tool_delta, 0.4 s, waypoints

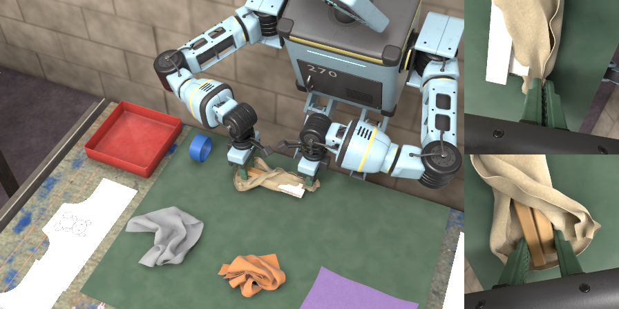R 1 1285 1053, 8 100 -3, -45 1 -90, 31. L 179 1283 1011, 0 100 1, 44 -1 90, 3. Base. Camera 2158, -3 75 66, 100 3 0

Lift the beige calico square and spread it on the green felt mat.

R499501500500500501469 L486498501499499500497 B500500500
